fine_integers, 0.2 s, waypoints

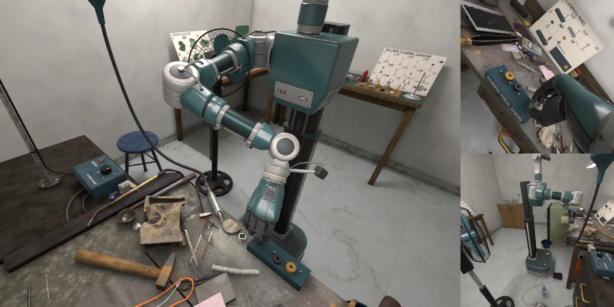R 422 176 872, 8 -2 -100, 92 38 6, 15, tips 14 32 124, 21 60 125, 4 64 126, -12 56 122, -28 58 109. Base. Camera 765 334 1371, -62 -53 -58, -68 74 5
42174,17550,87151,17062,25478,420,1480,1441,3232,12384,2088,6040,12521,404,6384,12603,-1249,5624,12189,-2799,5844,10942,0,0,0

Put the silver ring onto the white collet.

42209,17531,87187,17071,25468,426,2797,1491,2567,12384,2088,6867,12524,405,6916,12554,-1249,6468,12090,-2849,6924,10942,12,13,-5
